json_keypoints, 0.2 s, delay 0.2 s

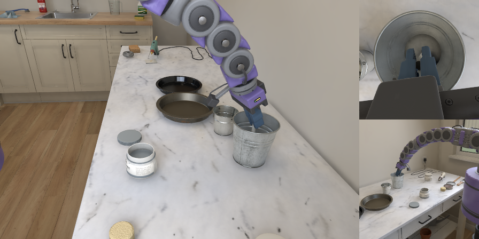R 822 134 131, 45 15 -88, 30 -95 0, 10. Base. Camera 561 -482 487, 7 87 -49, 100 -6 3
{"arm": {"points": [767.7, 116.2, 236.7, 817.0, 147.9, 130.9, 826.1, 119.4, 130.9]}, "base": [0.0, 0.0, 0.000]}

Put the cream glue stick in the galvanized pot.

{"arm": {"points": [766.8, 115.7, 195.9, 818.2, 142.8, 90.5, 824.3, 123.7, 90.4]}, "base": [0.0, -0.1, 0.000]}
